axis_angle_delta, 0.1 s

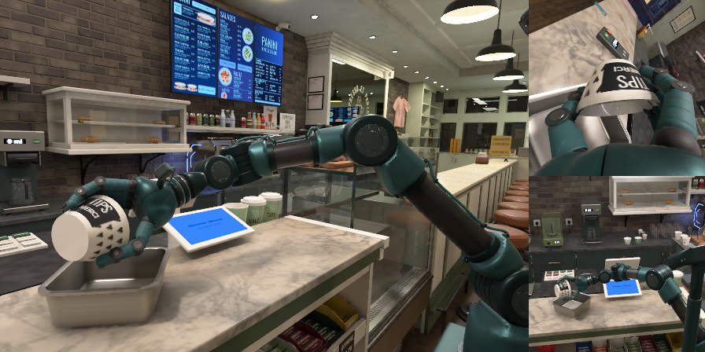R 531 673 143, 7 95 -31, 68 18 71, 86, tips 0 -53 144, 35 39 147, 12 48 147, -12 53 146, -35 50 146. Camera -9 875 301, 65 -75 -12, -75 -66 3

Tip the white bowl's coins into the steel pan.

position: 0.0 0.0 0.0; rotation: 0.55 0.83 -0.09 5.9; gripper: 7.1; thumb: 0.0 1.9 0.1; index: 0.0 0.0 0.0; middle: 0.0 -1.2 0.0; ring: 0.0 -1.7 0.1; little: 0.0 -1.1 0.0
